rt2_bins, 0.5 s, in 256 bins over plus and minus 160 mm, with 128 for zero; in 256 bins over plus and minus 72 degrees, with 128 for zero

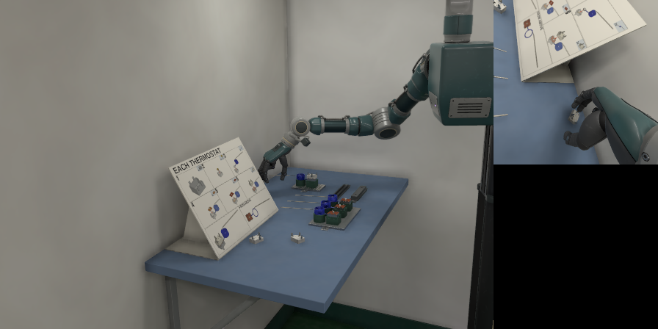R 624 -284 82, 7 -11 -99, 89 46 1, 49, tips 15 15 124, 24 79 125, 6 79 125, -10 40 66, -22 39 59. Base. Camera 365 1502 642, 19 -94 -27, -98 -19 -5

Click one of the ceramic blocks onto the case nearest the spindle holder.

0 168 108 109 127 127 116 125 128 128 128 128 128 128 128 128 128 128 128 128 128 128 128 128 128 128
